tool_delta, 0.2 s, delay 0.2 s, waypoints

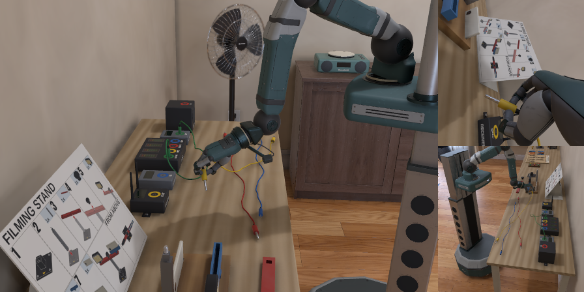R -47 570 1188, -57 81 13, -65 -34 -67, 3, tips 18 34 106, 18 58 108, 7 45 63. Base. Camera 698, 0 38 93, 100 -1 0

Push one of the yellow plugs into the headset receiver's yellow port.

R452517532500473477498t500504498i501494497m500500500 B500500500
